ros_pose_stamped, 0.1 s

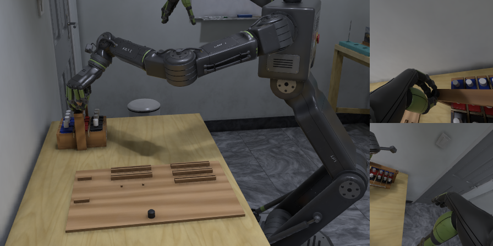R 424 52 386, 0 0 -100, 100 0 0, 96, tips 15 -12 123, 21 106 124, 4 106 125, -13 107 122, -28 104 102. L 611 448 155, 2 3 -100, -48 -88 -4, 3, tips 14 -39 124, 26 -66 126, 6 -48 121, -10 -43 56, -22 -42 51. Base. Camera -165 1526 611, 33 -87 -37, -93 -36 0
right_pose: {position: {x: 0.4238, y: 0.0520, z: 0.3857}, orientation: {x: 0.707, y: 0.707, z: -0.001, w: 0.000}}
right_gripper: {position: 0.0960}
right_thumb: {thumb_x: 0.0150, thumb_y: -0.0120, thumb_z: 0.1231}
right_index: {index_x: 0.0211, index_y: 0.1057, index_z: 0.1242}
right_middle: {middle_x: 0.0040, middle_y: 0.1063, middle_z: 0.1253}
right_ring: {ring_x: -0.0125, ring_y: 0.1067, ring_z: 0.1216}
right_little: {little_x: -0.0281, little_y: 0.1044, little_z: 0.1022}
left_pose: {position: {x: 0.6109, y: 0.4484, z: 0.1546}, orientation: {x: -0.969, y: 0.246, z: -0.007, w: 0.019}}
left_gripper: {position: 0.0034}
left_thumb: {thumb_x: 0.0144, thumb_y: -0.0387, thumb_z: 0.1235}
left_index: {index_x: 0.0256, index_y: -0.0662, index_z: 0.1264}
left_middle: {middle_x: 0.0060, middle_y: -0.0478, middle_z: 0.1207}
left_ring: {ring_x: -0.0101, ring_y: -0.0434, ring_z: 0.0555}
left_little: {little_x: -0.0220, little_y: -0.0419, little_z: 0.0509}
base: {forward: 0.0000, left: 0.0000, turn_left: 0.000}

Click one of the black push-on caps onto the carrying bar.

right_pose: {position: {x: 0.4240, y: 0.0519, z: 0.3856}, orientation: {x: 0.707, y: 0.707, z: -0.001, w: 0.000}}
right_thumb: {thumb_x: 0.0149, thumb_y: -0.0120, thumb_z: 0.1231}
left_pose: {position: {x: 0.6110, y: 0.4478, z: 0.1547}, orientation: {x: -0.969, y: 0.246, z: -0.007, w: 0.019}}
left_gripper: {position: 0.0170}
left_thumb: {thumb_x: 0.0144, thumb_y: -0.0297, thumb_z: 0.1235}
left_index: {index_x: 0.0246, index_y: -0.0733, index_z: 0.1254}
left_middle: {middle_x: 0.0070, middle_y: -0.0618, middle_z: 0.1227}
left_ring: {ring_x: -0.0101, ring_y: -0.0424, ring_z: 0.0575}
left_little: {little_x: -0.0220, little_y: -0.0409, little_z: 0.0519}
base: {forward: 0.0001, left: -0.0001, turn_left: 0.000}
